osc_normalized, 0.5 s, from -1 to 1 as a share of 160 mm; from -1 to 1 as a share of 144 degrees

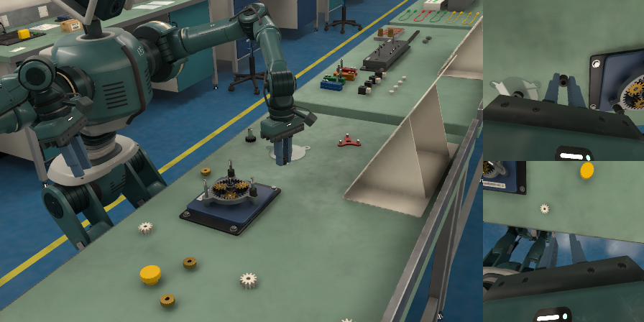R 277 -328 200, 21 7 -98, 35 -94 0, 24. L 520 116 59, 0 0 -100, -35 -94 0, 17. Base. Camera 1059 -915 669, -48 74 -46, 85 52 -6

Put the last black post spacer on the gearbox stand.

[0.000, 0.000, 0.000, 0.000, 0.000, 0.000, 0.57, -0.083, -0.220, 0.307, 0.002, 0.002, 0.000, 0.80, 0.000, 0.000, 0.000]
